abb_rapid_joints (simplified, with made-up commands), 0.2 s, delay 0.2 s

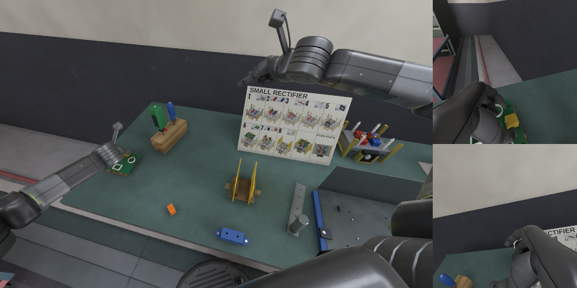R joints 109 67 -98 117 -129 60 -54, 537 -253 383, 55 54 -64, 70 -71 0, 47, tips 15 4 125, 15 89 125, 6 44 74, -10 40 66, -21 39 60. L joints 61 34 -82 72 -161 59 -48, 651 252 55, 49 -29 -82, -51 -86 0, 25, tips 15 -19 125, 15 -74 125, 6 -43 74, -10 -40 66, -21 -39 60. Torso joints 387. Base. Head -16 47. Camera 59 -16 632, 66 -19 -73, -27 -96 0
T_ROB_R: MoveAbsJ [108.8,66.8,-98.3,117.4,-128.9,59.5,-53.9], v10, fine, tool0;
T_ROB_R: g_MoveTo 47.2;
T_ROB_R: Set_thumb [14.9,4.2,124.5];
T_ROB_R: Set_index [15.3,89.2,125.5];
T_ROB_R: Set_middle [6.3,43.5,73.9];
T_ROB_R: Set_ring [-9.7,40.4,65.9];
T_ROB_R: Set_little [-21.3,38.6,59.7];
T_ROB_L: MoveAbsJ [61.5,33.9,-81.9,72.2,-160.9,59.3,-48.3], v10, fine, tool0;
T_ROB_L: g_MoveTo 24.5;
T_ROB_L: Set_thumb [15.3,-19.3,124.7];
T_ROB_L: Set_index [15.3,-74.4,125.2];
T_ROB_L: Set_middle [6.3,-43.4,74.4];
T_ROB_L: Set_ring [-9.9,-40.0,66.5];
T_ROB_L: Set_little [-21.0,-39.2,59.9];
Set_torso [387.3];
Set_base [0.0,0.0,0.0];
Set_head [-15.9,47.2];

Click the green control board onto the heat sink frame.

T_ROB_R: g_MoveTo 47.1;
T_ROB_R: Set_thumb [14.9,4.1,124.5];
T_ROB_R: Set_index [15.2,89.0,125.5];
T_ROB_R: Set_middle [6.3,43.7,73.7];
T_ROB_R: Set_ring [-9.7,40.4,65.3];
T_ROB_R: Set_little [-21.1,38.6,59.7];
T_ROB_L: MoveAbsJ [60.1,31.5,-82.4,67.7,-162.5,56.6,-47.3], v100, fine, tool0;
T_ROB_L: g_MoveTo 24.1;
T_ROB_L: Set_thumb [15.2,-19.3,124.9];
T_ROB_L: Set_index [15.2,-73.7,125.7];
T_ROB_L: Set_middle [5.9,-43.3,74.9];
T_ROB_L: Set_little [-20.7,-39.2,60.0];
Set_base [-0.1,-0.1,0.0];
Set_head [-15.8,47.1];
